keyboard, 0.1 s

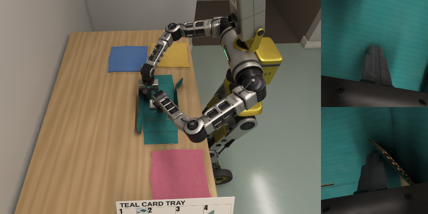R -68 1097 938, 0 100 0, -100 0 -5, 0. L -5 1111 844, -1 94 35, 100 0 4, 0. Base. Camera 1128, 0 79 61, 100 0 0

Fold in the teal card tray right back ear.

R> d5 r2 w12
